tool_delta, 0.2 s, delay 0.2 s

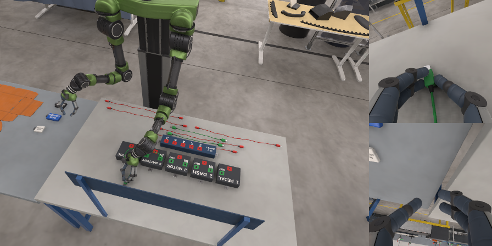R -665 1096 919, -12 81 -57, 98 19 6, 27, tips 0 -23 146, 12 21 147, -12 21 146. L -240 1184 522, -24 60 -76, -82 30 49, 11, tips 0 14 146, 12 -11 147, -12 -15 147. Base. Camera 1203, 6 78 63, 100 -8 0

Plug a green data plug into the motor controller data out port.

R500500500500500500501t500500500i500500500m500500500 L499500501500500500494t500496498i500508499m500505498 B500500500
